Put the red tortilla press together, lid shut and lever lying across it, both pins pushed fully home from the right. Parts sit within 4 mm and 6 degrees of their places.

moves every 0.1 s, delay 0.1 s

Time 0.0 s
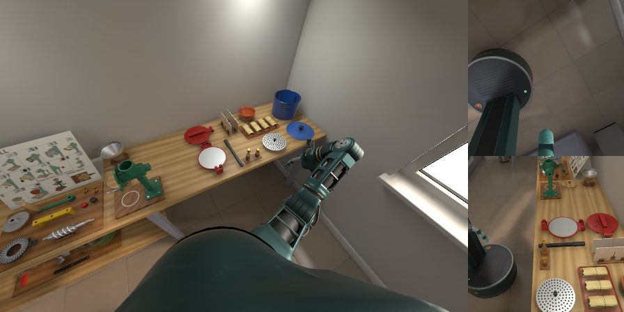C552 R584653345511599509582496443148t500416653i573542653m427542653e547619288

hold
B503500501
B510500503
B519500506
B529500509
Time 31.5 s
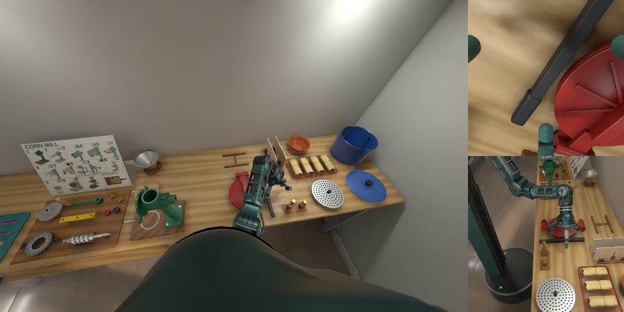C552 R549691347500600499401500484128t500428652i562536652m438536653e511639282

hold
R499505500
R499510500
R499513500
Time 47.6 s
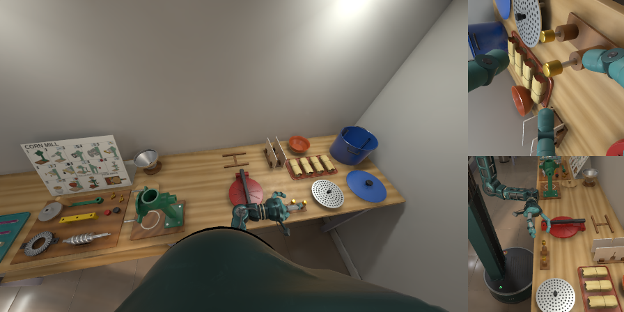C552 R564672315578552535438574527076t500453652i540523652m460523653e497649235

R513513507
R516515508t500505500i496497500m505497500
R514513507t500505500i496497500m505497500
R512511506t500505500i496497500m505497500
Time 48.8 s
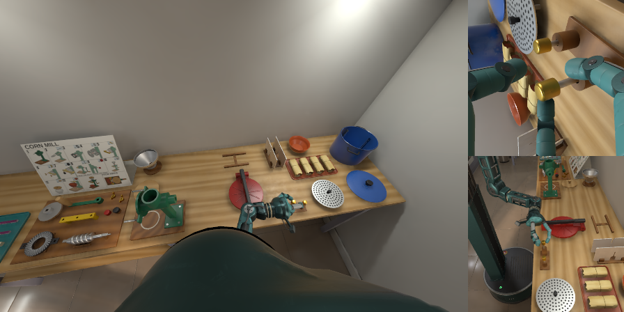C552 R573680319578553535438574527040t500472652i525514653m476514653e498649242

Rt500505500i495497500m505497500
Rt500505500i495497500m500500499
Rt500505500i495497500
Rt500505500i495497500
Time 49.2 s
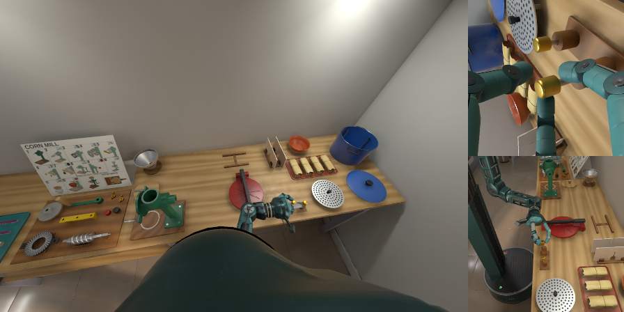C552 R573680319578553535438574527029t500478652i519511653m479512653e498649242

Rt500505500i495497500
Rt500505500i495497500
Rt500505500i495497500
Rt500505500i495497500
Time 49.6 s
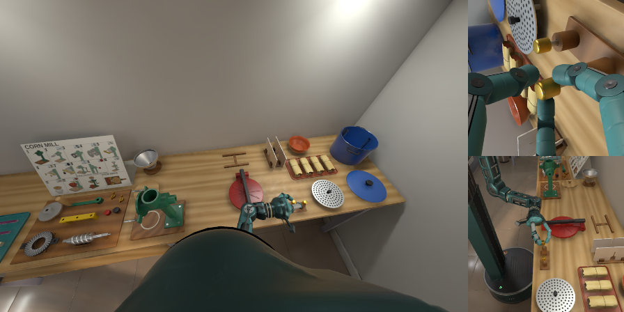C552 R573680319578553535438574527021t500484653i513508653m477513652e498649242

Rt500505500i495497499
Rt500505500i499499499
Rt500511494i485491490m516491493
Rt500522485i471484477m532482480
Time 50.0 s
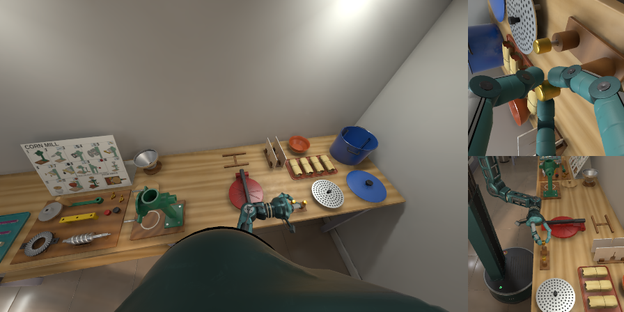C552 R573680319578553535438574527016t500489653i509505652m477514652e498649242

Rt500529477i464480465m542476467
Rt500526480i467482468m542476466
Ri467481466m540477469
Rt500521485i471484474m535480476
Rt500517489i476486480m530483482
hold
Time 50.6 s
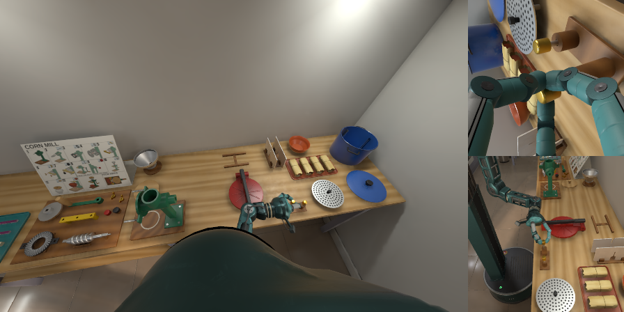C552 R573680319578553535438574527009t500494650i505503650m477513652e498649242

Rt500517488
R500498500
R500489500
R499479499m531482481
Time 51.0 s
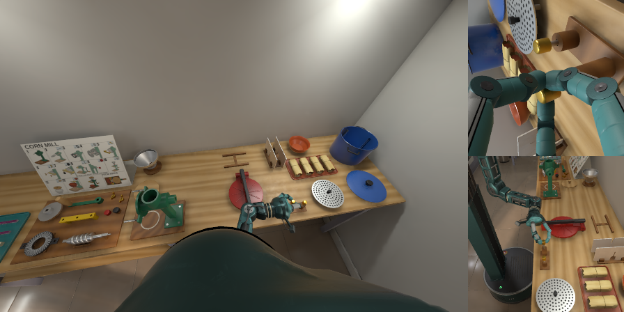C552 R573680319578553535438574527010t500493650i505503650m477513652e498649242

R499472499
R499470500t500519487i474485478m532481479
R499468504500500502500t500522484i471483473m536479475
R497469509500500506500t500524482i468482469m539478471
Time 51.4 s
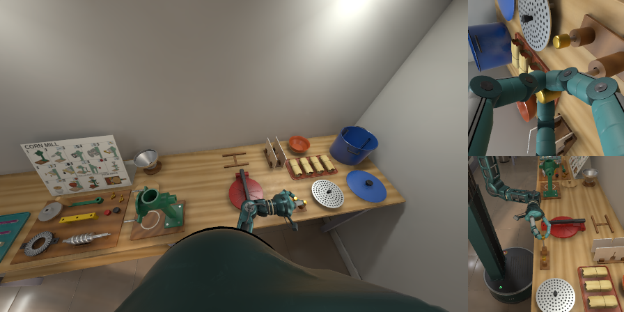C552 R572669319577553535438573527009t500493650i505503650m477513652e498649240

R494480522499499517500t500526480i467481466m540477469
R490494535498497527500
R487500544498496532500i467481467
R486502546498496533500t500525481
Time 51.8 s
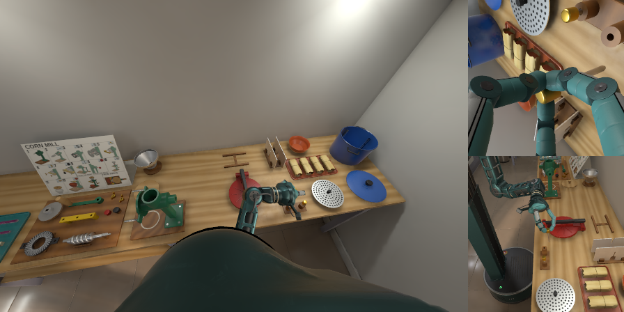C552 R570662327563569535423558525009t500494649i505503650m477513652e501649251

R486502546498496534500
R486502544498495534500
R487502543498495534500
R488503542498496533500
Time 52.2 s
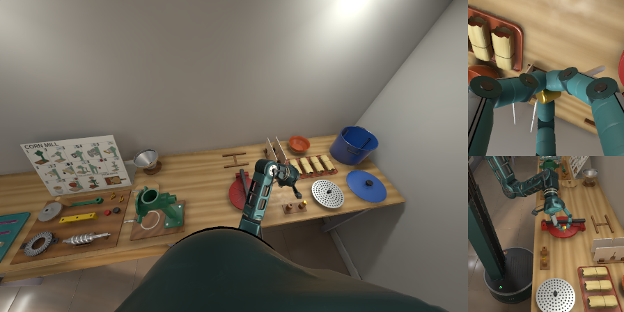C552 R563663346522591536403516519009t500494649i505503650m478513652e511643273

R489502540498496530500
R489502536498497527500
R490502531498497524500
R492502526499498521500
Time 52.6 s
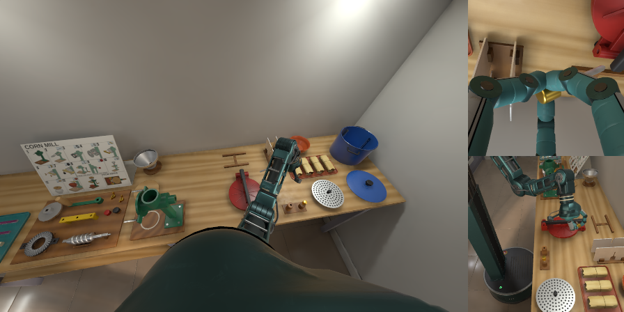C552 R556665363480592532404474514009t500494649i505503650m477513652e523630291

R493502522500499517500
R495502517500499513500
R496501512500499509500
R497500508500499506500
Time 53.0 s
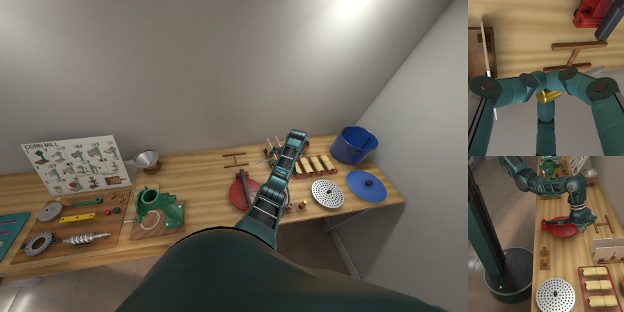C552 R553665372456585530414451512009t500494649i505503650m477513652e531619300

R498500504500500503500t500523483i469482470m538478472
Rt500518488i474485478m532482480
Rt500517489i476486480m530483482
hold
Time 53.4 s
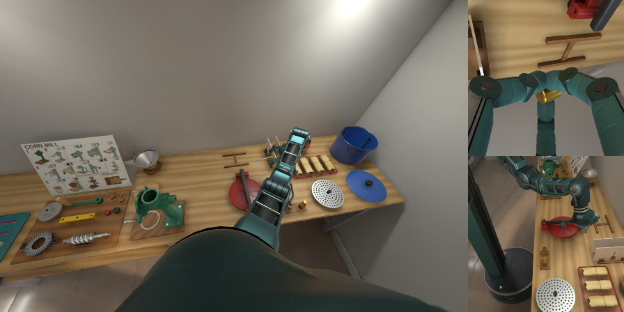C552 R552665374451582530417446511009t500494650i505503650m477513652e533615302

Rm531482481
R500505500e501504500
R500513500e501512501
R500521499e501519500
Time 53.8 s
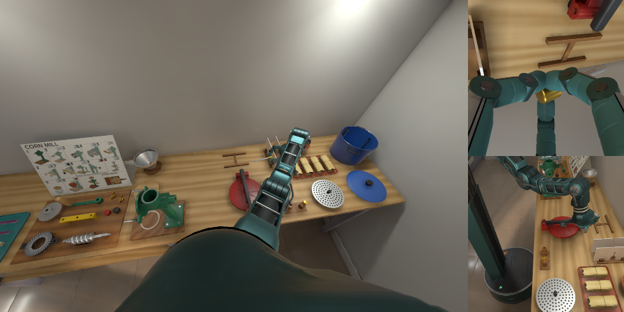C552 R552666374451582530416446511009t500493650i505503650m477513652e533616302

R500526500e501521500
R500524500500500501500t500520486i473484476m534480478e501520500
R500521500t500522484i471483473m536479475e501520501
R501519500500500500500t500524482i468482469m539478471e500521500
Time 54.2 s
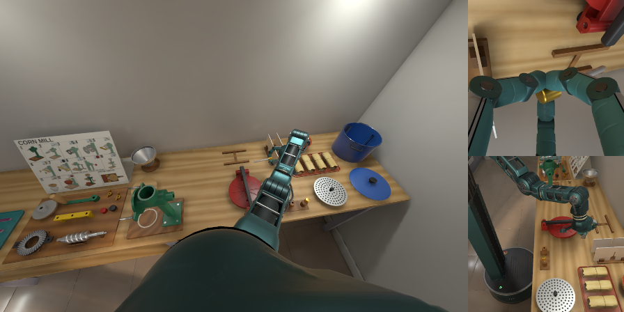C552 R552668374451582530417446511009t500493650i505503650m477513652e533616302

R500518500t500525480i467481466m540477469e500522500
R500512500e500520500
Rt500525481i467481467
R500500500
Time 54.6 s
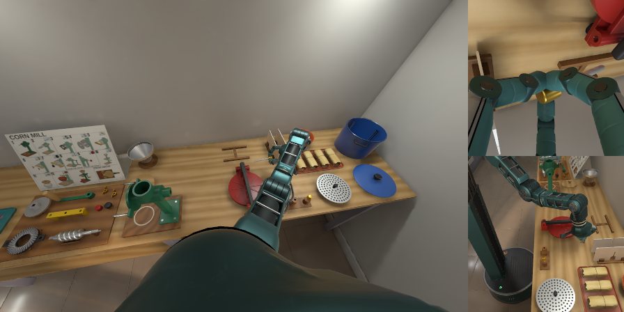C552 R552666374451582530417446511009t500494649i505503650m477513652e533615302

hold
hold
hold
R500509499
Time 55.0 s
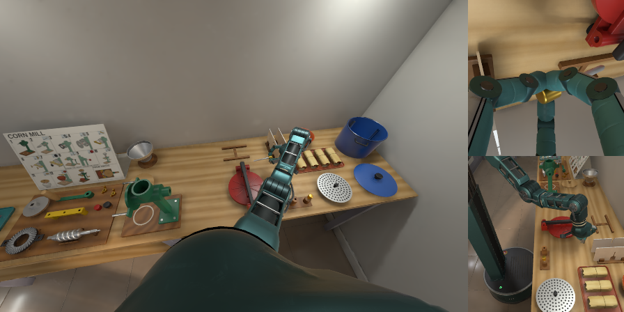C552 R552665374451582530417446511009t500494649i505503650m477513652e533615303

R500518499
R498524498
R496523499
R495520499
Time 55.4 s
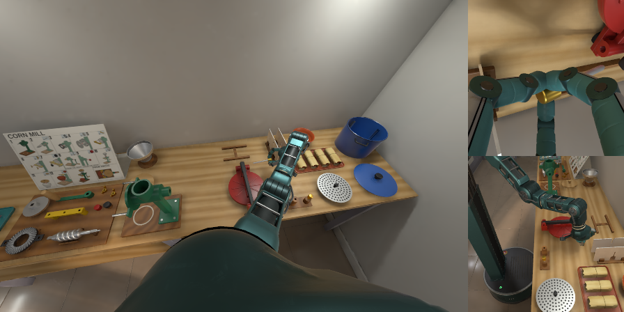C552 R552671374451582529417446511009t500494649i505503650m477513652e533616302

R496514500
R498508499
hold
hold
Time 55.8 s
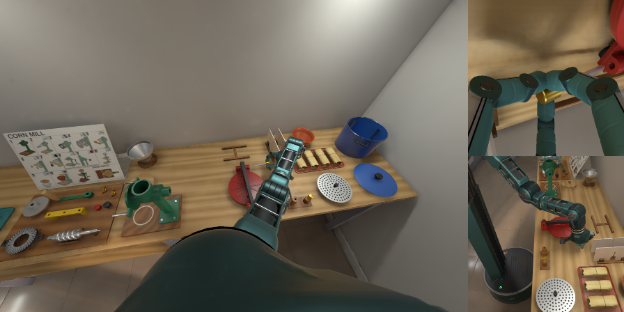C552 R550678374451582529417446511009t500494649i505503650m477513652e532617301

R500499500
hold
R498500501500499502500
R496501501499498504500
R495500501499498504500
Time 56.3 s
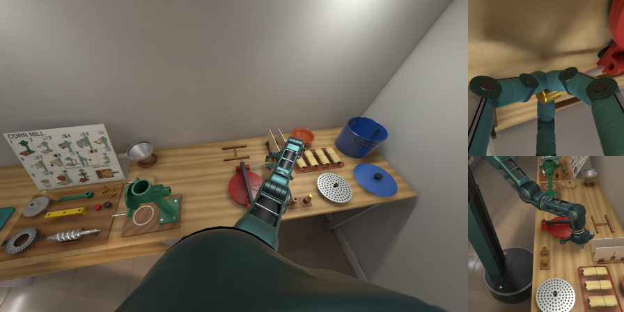C552 R550678374449581529418444511009t500494649i505503650m477513652e532617302

R494499500
R493500499
R493500498
R493500499
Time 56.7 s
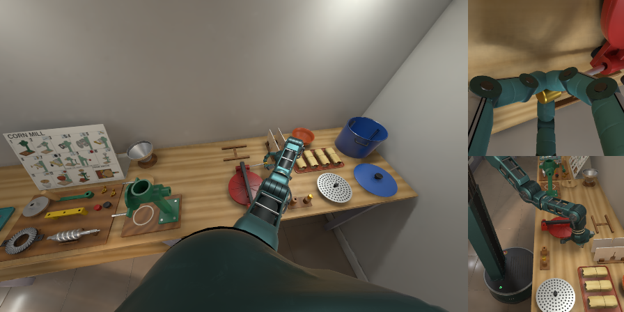C552 R547678374446580528419442510009t500494649i505503650m477513652e532616302

R494501499
R494504499499500503500
R494505499499500506500
hold
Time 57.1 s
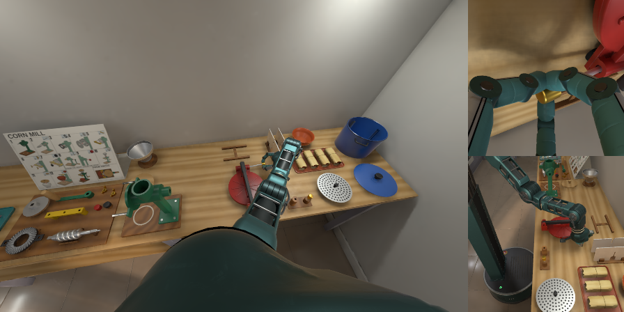C552 R545679373445579527420441510009t500494649i505503650m477513652e531618302

R499501500
hold
hold
R495501499500500502500
R491503498499500505500
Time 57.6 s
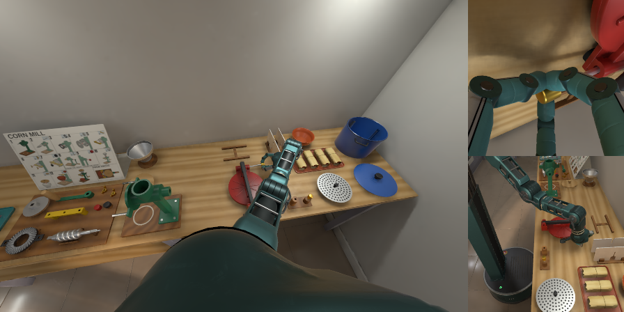C552 R544680373442577527422438511009t500494649i505503650m477513652e531616302

R488504498499500505500
R489503498499500504500
R488502497
R488500497500500501500
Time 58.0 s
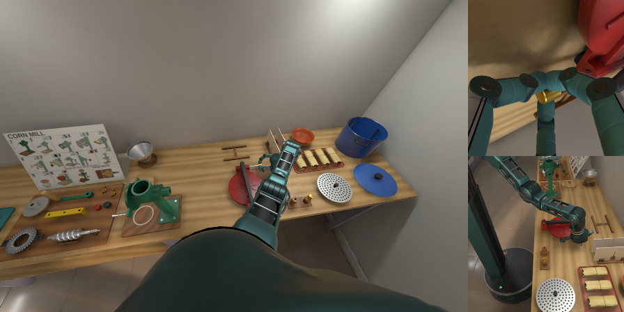C552 R540681373438574526425434511009t500494649i505503650m477513652e531617302

R487500498
R488500498
R488500498
R488500498
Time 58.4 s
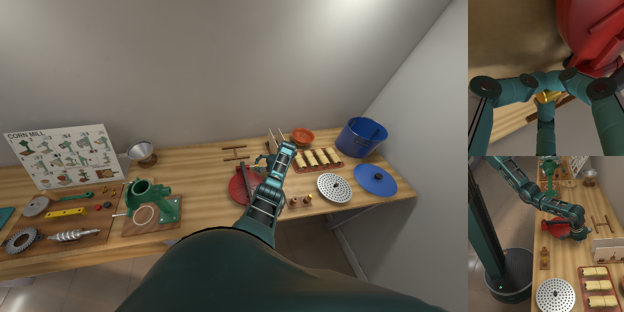C552 R535681372437574526426433511009t500494649i505503650m477513652e528621300

R488501498
R488503498
R490503498
R492503498
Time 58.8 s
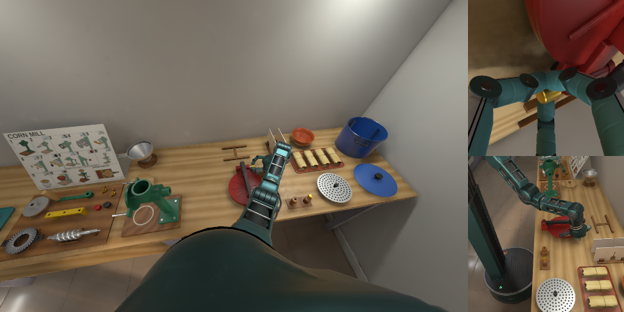C552 R530681371437574526426433511009t500494649i505503650m478513652e525624298

R493504499
R494504499
hold
hold
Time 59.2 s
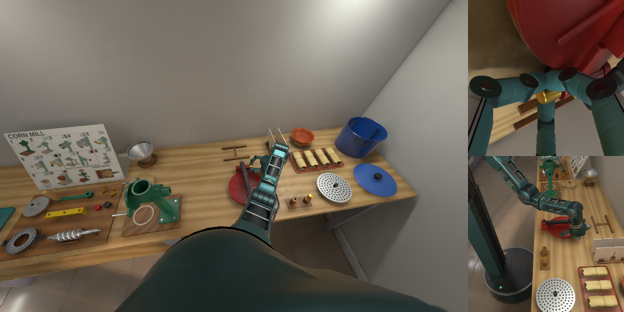C552 R527681371437573527426433511009t500494649i505503650m478513652e523625298

hold
R498502500t500513492i481489486m523487488
R499501500500500500500t500499500i499500500m501500500
R499500500i500500501
R499500500i499500500m501500500
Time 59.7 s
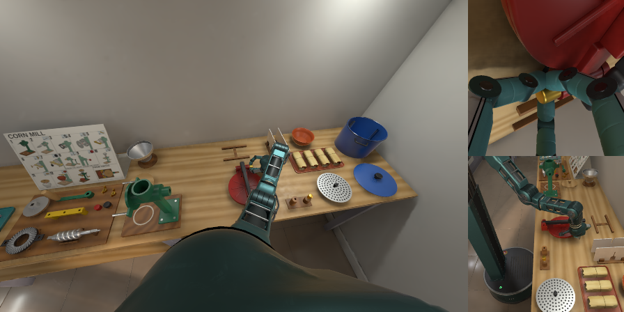C552 R527681371437573527427433511011t500493650i505503650m477513652e523626297

R499496500t500502499
R500491500
R502483499m503498499
R505476499i499499499
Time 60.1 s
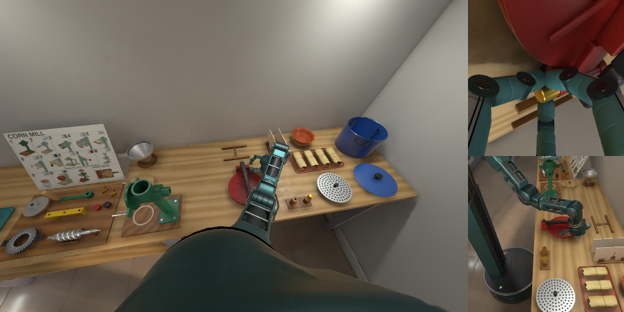C552 R527680370437573526426433511013t500491650i506504651m475514653e523626297

R508476498
R509482497t500498500i503502500m502499500
R506491498t500495501i506503501
Rt500494502i506504502m503498501
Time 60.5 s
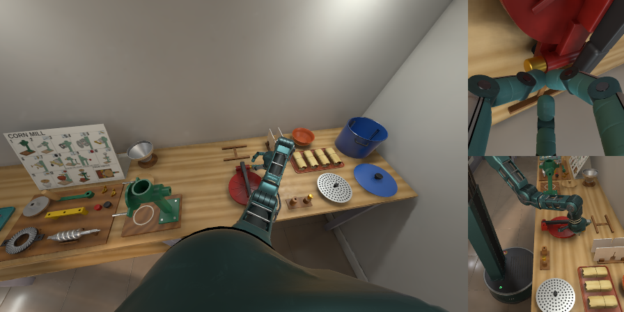C552 R530671369438573527426433511012t500491650i507504651m478513652e525625297

R500499500t500495502m503498501
Ri503502501m504498500
R501499499500502500500t500494501i505503501m500500499
R504497499500508504500t500490500i509505500m494503500
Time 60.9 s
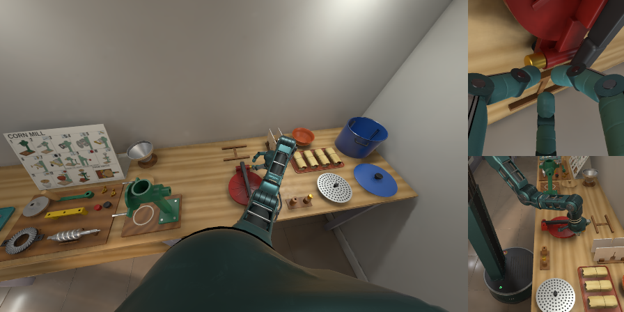C552 R531670369437573527426433511018t500485652i513507652m482511653e525625297

R508494498499515508500t500485500i513508500m489507500
R513491498499522511500t500483500i515509500m485508501
R515489497499527514500t500482500i516509500m484509500
R516488497499529515500t500483500i516509500m484509500
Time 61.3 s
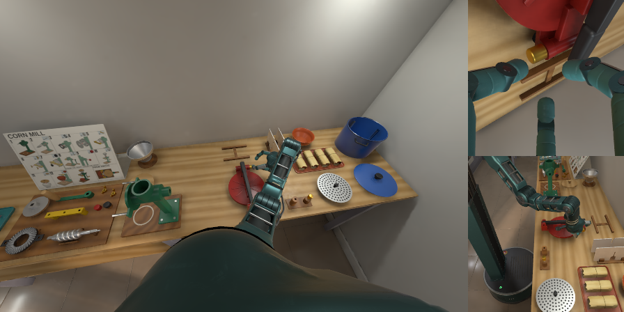C552 R534668369437568538437427525045t500469653i525515653m472516653e527626294

R515488497498529515500t500486500i514508500m487507500
R515487497498529515500m493504500
R515487497499530516500
R515488498499530516500
